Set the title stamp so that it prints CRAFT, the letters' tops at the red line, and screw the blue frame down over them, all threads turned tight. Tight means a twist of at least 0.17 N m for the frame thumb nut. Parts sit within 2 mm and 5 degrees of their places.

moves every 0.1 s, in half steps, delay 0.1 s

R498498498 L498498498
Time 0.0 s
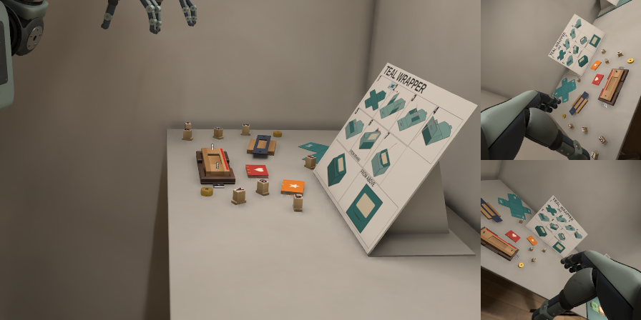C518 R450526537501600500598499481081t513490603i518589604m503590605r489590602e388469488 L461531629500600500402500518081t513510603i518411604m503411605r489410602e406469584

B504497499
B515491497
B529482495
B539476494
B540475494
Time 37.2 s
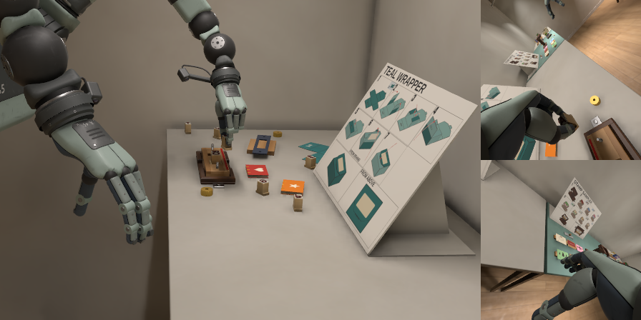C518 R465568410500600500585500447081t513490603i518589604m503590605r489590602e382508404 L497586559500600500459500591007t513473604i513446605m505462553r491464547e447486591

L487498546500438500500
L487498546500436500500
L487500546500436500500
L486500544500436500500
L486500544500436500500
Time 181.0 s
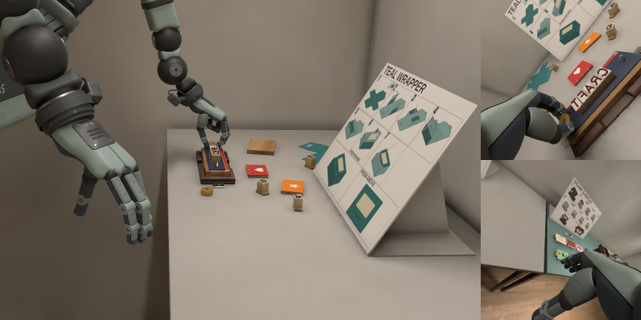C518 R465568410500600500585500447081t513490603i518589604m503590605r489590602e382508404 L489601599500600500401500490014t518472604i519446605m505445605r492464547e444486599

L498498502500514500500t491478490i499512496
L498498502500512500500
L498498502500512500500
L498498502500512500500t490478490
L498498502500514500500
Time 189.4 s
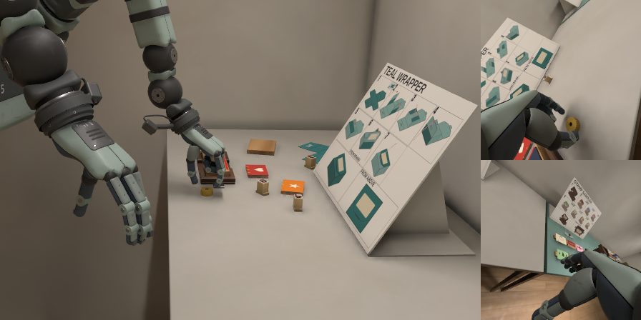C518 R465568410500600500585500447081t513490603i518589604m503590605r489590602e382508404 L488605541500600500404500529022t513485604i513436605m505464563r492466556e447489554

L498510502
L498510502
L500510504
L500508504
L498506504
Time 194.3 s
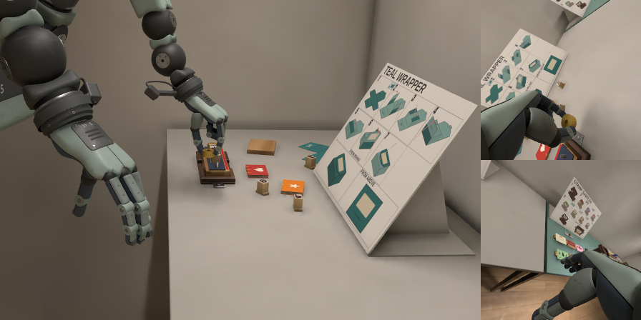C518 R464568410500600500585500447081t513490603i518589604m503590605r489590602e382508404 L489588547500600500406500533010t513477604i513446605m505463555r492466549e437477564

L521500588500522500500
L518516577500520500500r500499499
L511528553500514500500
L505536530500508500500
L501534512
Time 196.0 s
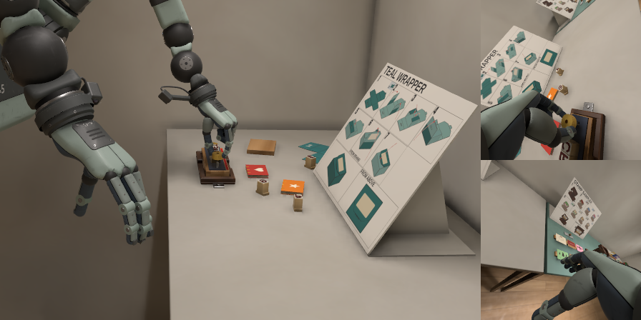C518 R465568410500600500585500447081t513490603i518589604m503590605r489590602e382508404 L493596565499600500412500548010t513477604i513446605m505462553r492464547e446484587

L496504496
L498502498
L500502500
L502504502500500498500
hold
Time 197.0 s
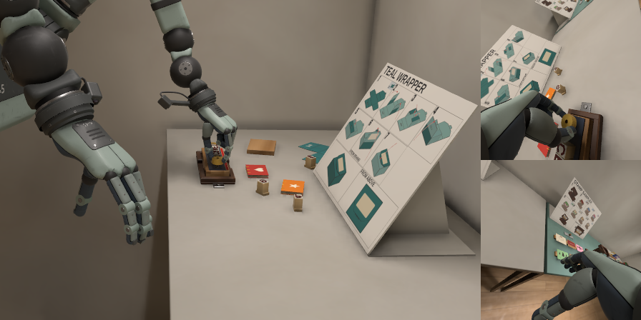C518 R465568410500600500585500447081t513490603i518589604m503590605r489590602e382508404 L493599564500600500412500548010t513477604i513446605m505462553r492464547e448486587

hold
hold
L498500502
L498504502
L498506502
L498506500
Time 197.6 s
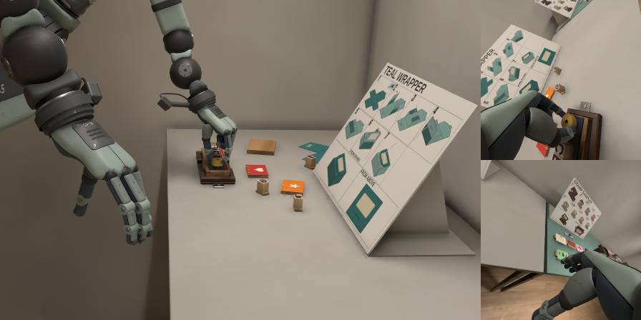C518 R465568410500600500585500447081t513490603i518589604m503590605r489590602e382508404 L493599564500600500412500548010t513477604i513446605m505462553r492464547e448487587

L498504500
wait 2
Lt501489497i502510497
Lt500500499i500500499m500500501r500500501
Lt500505500i500495500m500500502r500501502
Lm500500503
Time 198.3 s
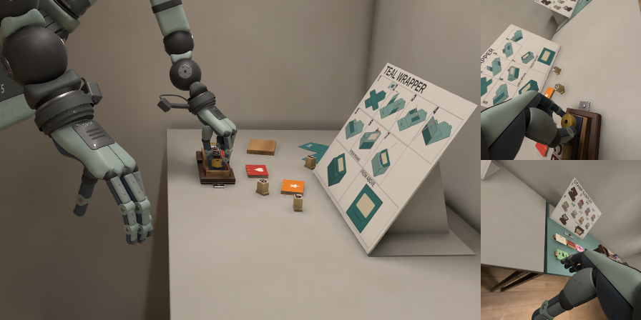C518 R465568410500600500585500447081t513490603i518589604m503590605r489590602e382508404 L493600564500600500412500548011t513478604i513446605m505462553r492464547e449487587

Lt501503500r500501502
Li499499500m500500502r500500502
Lt502500500
Lt501497500i500503500m500500502
Lt500491499i501509499r500500501
Lt500485497i502515497
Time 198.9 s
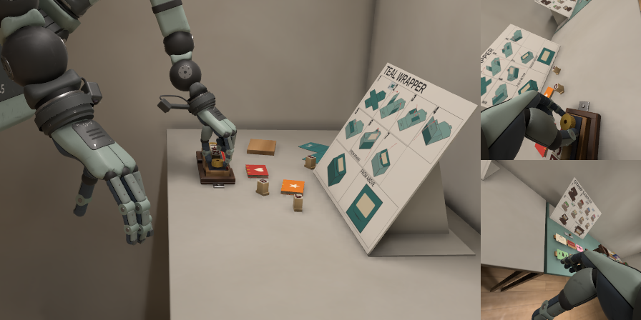C518 R465568410500600500585500447081t513490603i518589604m503590605r489590602e382508404 L493600564500600500412500548017t514481604i512442605m505463557r492465551e449487587

Lt497485497i502515496r500500501
hold
Li503513496
Lt498486497m500500501
Lt497485497i504514496
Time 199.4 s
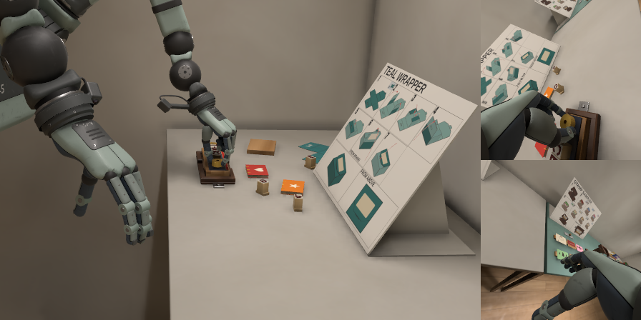C518 R465568410500600500585500447081t513490603i518589604m503590605r489590602e382508404 L493600564500600500412500548010t512477604i513446605m505462558r492465552e449487587

Lt497484496i504515495
Lt497483496r500500501
Lt499483497i501515496
Lt501483497i499515495
Lt497496500i504503500
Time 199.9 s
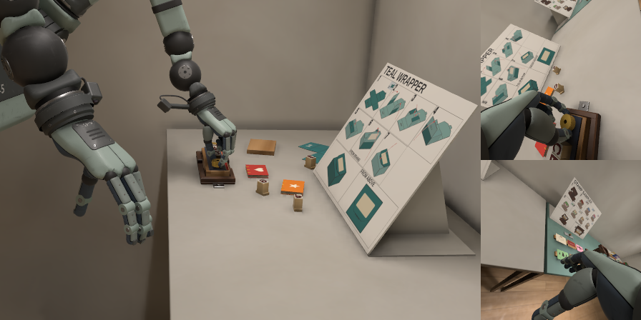C518 R465568410500600500585500447081t513490603i518589604m503590605r489590602e382508404 L493600564500600500412500548006t503475604i521449605m505463559r492465553e449487587

Lt496499500i505501500
L498500502t495501500i505499500
Lt498503500i502497500
Lt504506500i496494500
Lt511507500i489493500
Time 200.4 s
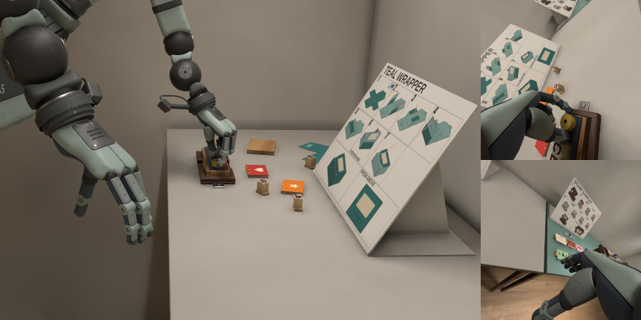C518 R465568410500600500585500447081t513490603i518589604m503590605r489590602e382508404 L493600564500600500412500548007t498475604i527448605m505463559r492465553e449487587

Lt515506500i486494500
Lt512502499i490498499
Lt507495499i496505499
Lt502488497i500513497
Lt501485497i502515497
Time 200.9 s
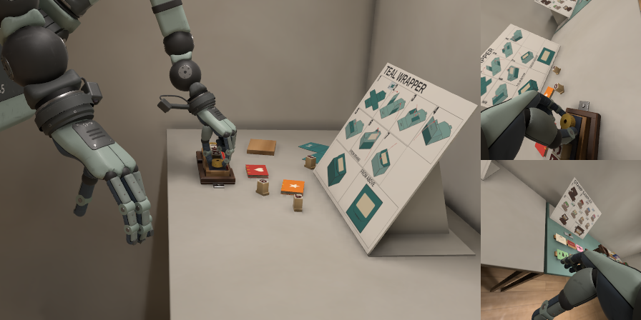C518 R465568410500600500585500447081t513490603i518589604m503590605r489590602e382508404 L493600564500600500412500548012t514478604i513444605m505463559r492465553e449487587

Lt497487497i502514497
Li502513496
Lt497487496i503514495
Lt497486496
Lt497485496i504514495
Lt498484497i503514495
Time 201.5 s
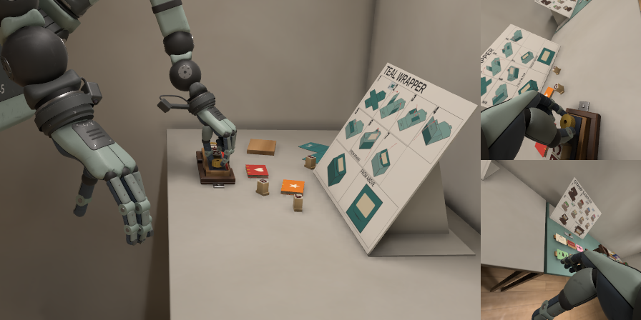C518 R465568410500600500585500447081t513490603i518589604m503590605r489590602e382508404 L493600564500600500412500548010t510477604i515447605m505463559r492465553e449487587

Lt499483497i502515495
hold
Lt502484497i498515495
Lt496498500i503502500
Lt495501500i505499500
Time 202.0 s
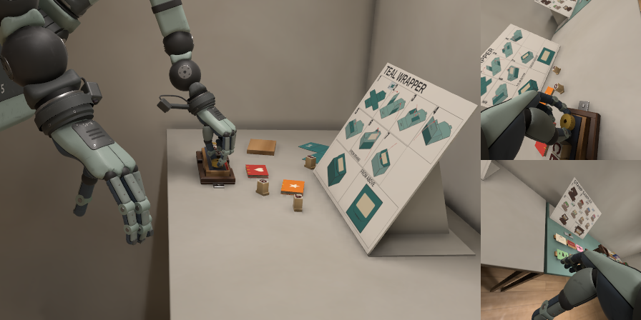C518 R465568410500600500585500447081t513490603i518589604m503590605r489590602e382508404 L493600564500600500412500548005t503473604i523450605m505463559r492465553e449487587

Lt496502500i503497500
Lt501505500i499495500
Lt508507500i492493500
Lt514507500i487494500
Lt514505500i488496500
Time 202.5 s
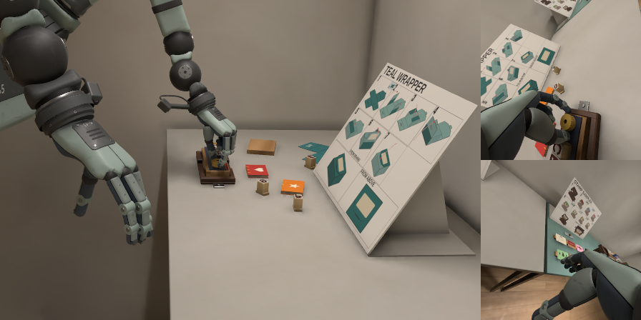C518 R465568410500600500585500447081t513490603i518589604m503590605r489590602e382508404 L493600564500600500412500548010t501477604i524445605m505463559r492465553e449487587

Lt509498499i493502499
Lt503490498i498510498
Lt501485497i501515497
Lt497486497i502514497
hold
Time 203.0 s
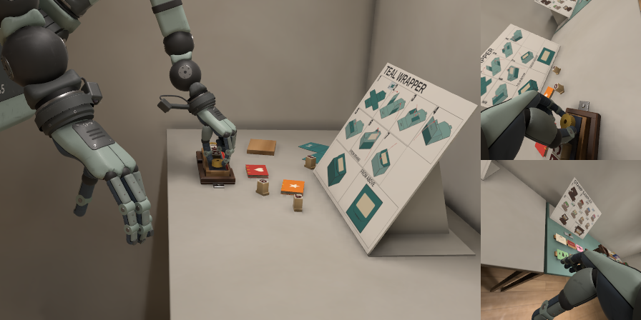C518 R465568410500600500585500447081t513490603i518589604m503590605r489590602e382508404 L493600564500600500412500548011t513477604i513446605m506463559r492465553e449487587

Li503514496
Lt498486497
Lt497485496i504514495
Li504515495
Lt498483497
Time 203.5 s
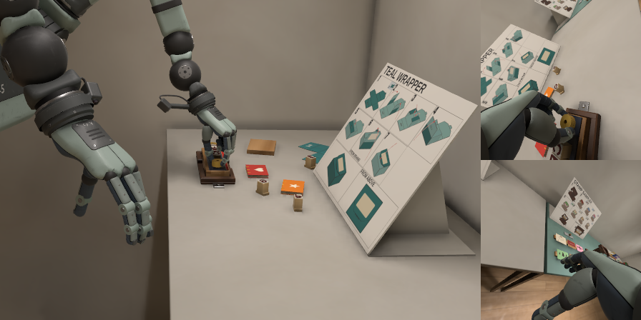C518 R465568410500600500585500447081t513490603i518589604m503590605r489590602e382508404 L493600564500600500412500548010t509477604i517447605m505463559r492465553e449487587

Li501515495
Lt501483497i499515495
Lt496497500i503503500
Lt495500500i503500500
Lt496502500i504498500
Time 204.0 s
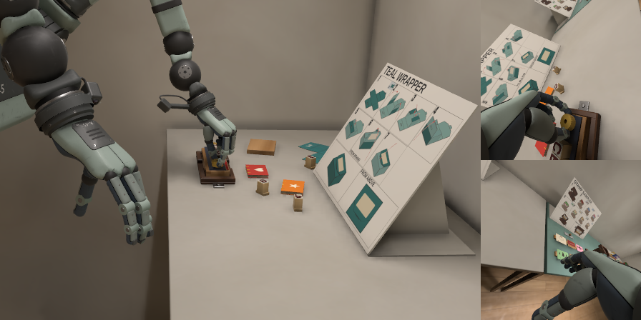C518 R465568410500600500585500447081t513490603i518589604m503590605r489590602e382508404 L493600564500600500412500548004t501473604i525450605m505463559r492465553e449487587

Lt499503500i501496500
Lt505506500i495494500
Lt512507500i489493500
Lt515506500i487495500
Lt511501500i491499500
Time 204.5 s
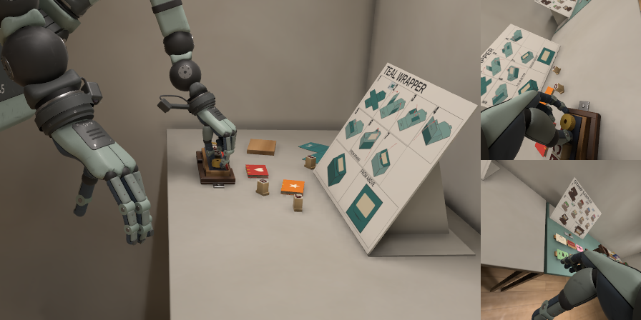C518 R465568410500600500585500447081t513490603i518589604m503590605r489590602e382508404 L493600564500600500412500548014t506479605i519443605m505463559r492465553e449487587

Lt505494499i496507499
Lt502487497i501514497
Lt501485496i502515496
Lt498487496i502514496
Lt497487497
Lt497486497i503514496
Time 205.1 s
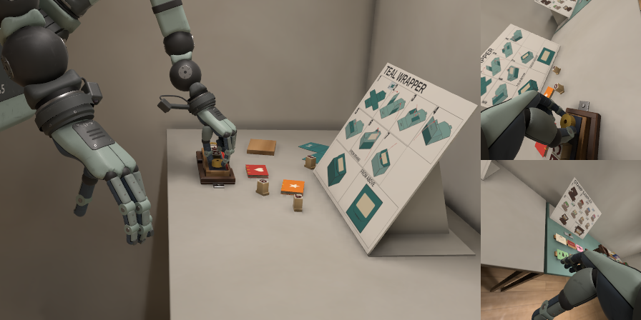C518 R465568410500600500585500447081t513490603i518589604m503590605r489590602e382508404 L493600564500600500413500548010t513477604i513446605m505463559r492465553e449487587

Lt497486497
Lt497485496i504514495
Lt498484496i503515495
Lt499483497i502515495
Li500515495
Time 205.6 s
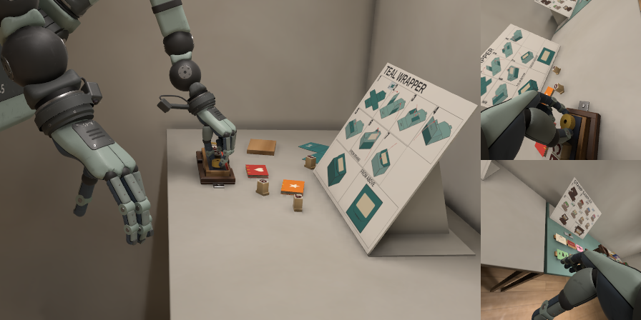C518 R465568410500600500585500447081t513490603i518589604m503590605r489590602e382508404 L493600564500600500412500548008t506475604i520448605m505463559r492465553e449487587

Lt503484497i498515495
Lt496499500i503501500
Lt495501500i504498500
Lt497503500i502496500
Lt502505500i497494500
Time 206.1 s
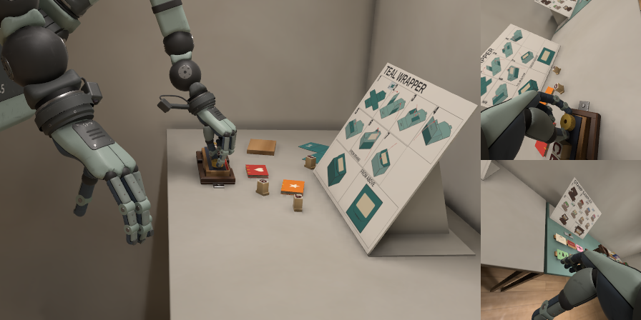C518 R465568410500600500585500447081t513490603i518589604m503590605r489590602e382508404 L493600564500600500412500548005t498474604i527450605m505463559r492465553e449487587

Lt510507500i491493500
Lt514507500i486494500
Lt513503500i489498500
Lt507497499i494504499
Lt503489498i499511498
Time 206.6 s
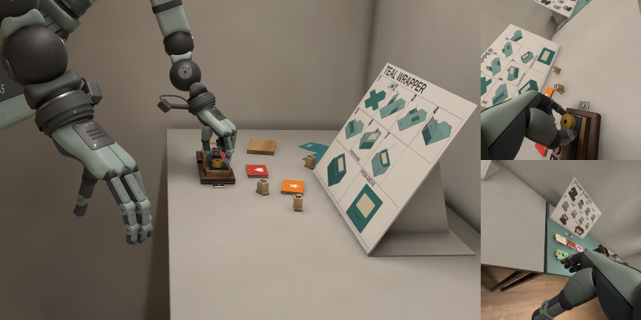C518 R465568410500600500585500447081t513490603i518589604m503590605r489590602e382508404 L493600564500600500412500548016t513481604i513442605m505463559r492465553e449487587

Lt501485497i502515497
Lt498486497i503514497
Li502514496
Lt497486496i502514495
Li503514495
Lt497485496i504515495
